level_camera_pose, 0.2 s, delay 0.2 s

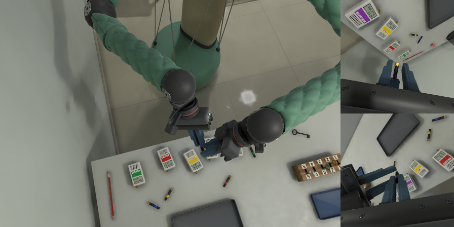R 92 711 150, 33 78 -53, -88 46 13, 7. L 115 734 129, -60 78 -16, -34 -43 -83, 22. Camera 923, 0 95 32, 100 0 0
R523678287533578447412546513007 L529684282440578484466457417022

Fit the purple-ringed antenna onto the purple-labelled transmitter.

R522676288533578447412546513000 L534687280443581483461456419059
